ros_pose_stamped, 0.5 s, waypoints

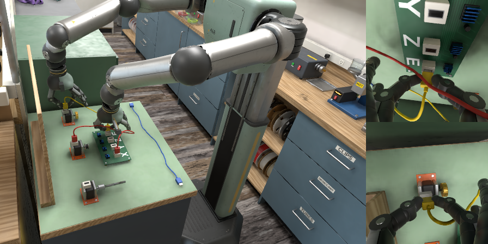R 669 -208 83, -8 -8 -99, -100 0 8, 11, tips 0 -14 143, 23 82 144, 0 14 146, -23 78 145. L 533 -55 50, -5 -42 -91, 100 1 -6, 11, tips 0 15 144, 23 -77 145, 0 -13 145, -23 -77 146. Base. Camera 769 858 755, -44 -70 -56, -89 44 15
right_pose: {position: {x: 0.6692, y: -0.2077, z: 0.0831}, orientation: {x: 0.706, y: -0.706, z: 0.000, w: 0.059}}
right_gripper: {position: 0.0109}
right_thumb: {thumb_x: 0.0000, thumb_y: -0.0144, thumb_z: 0.1435}
right_index: {index_x: 0.0230, index_y: 0.0823, index_z: 0.1437}
right_middle: {middle_x: 0.0000, middle_y: 0.0142, middle_z: 0.1458}
right_ring: {ring_x: -0.0230, ring_y: 0.0780, ring_z: 0.1452}
left_pose: {position: {x: 0.5326, y: -0.0554, z: 0.0498}, orientation: {x: 0.683, y: 0.697, z: -0.173, w: 0.132}}
left_gripper: {position: 0.0110}
left_thumb: {thumb_x: 0.0000, thumb_y: 0.0152, thumb_z: 0.1436}
left_index: {index_x: 0.0230, index_y: -0.0772, index_z: 0.1448}
left_middle: {middle_x: 0.0000, middle_y: -0.0134, middle_z: 0.1453}
left_ring: {ring_x: -0.0230, ring_y: -0.0773, ring_z: 0.1455}
base: {forward: 0.0000, left: 0.0000, turn_left: 0.000}

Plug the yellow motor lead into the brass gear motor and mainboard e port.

right_pose: {position: {x: 0.6673, y: -0.2089, z: 0.0674}, orientation: {x: 0.706, y: -0.706, z: -0.002, w: 0.062}}
right_gripper: {position: 0.0000}
right_thumb: {thumb_x: 0.0000, thumb_y: 0.0109, thumb_z: 0.1300}
right_index: {index_x: 0.0230, index_y: 0.0827, index_z: 0.1435}
right_middle: {middle_x: 0.0000, middle_y: -0.0239, middle_z: 0.1219}
right_ring: {ring_x: -0.0230, ring_y: 0.0778, ring_z: 0.1453}
left_pose: {position: {x: 0.5312, y: -0.0506, z: 0.0350}, orientation: {x: 0.683, y: 0.699, z: -0.170, w: 0.126}}
left_gripper: {position: 0.0000}
left_thumb: {thumb_x: 0.0000, thumb_y: -0.0099, thumb_z: 0.1311}
left_index: {index_x: 0.0230, index_y: -0.0767, index_z: 0.1456}
left_middle: {middle_x: 0.0000, middle_y: 0.0238, middle_z: 0.1225}
left_ring: {ring_x: -0.0230, ring_y: -0.0772, ring_z: 0.1456}
base: {forward: -0.0001, left: 0.0001, turn_left: 0.000}
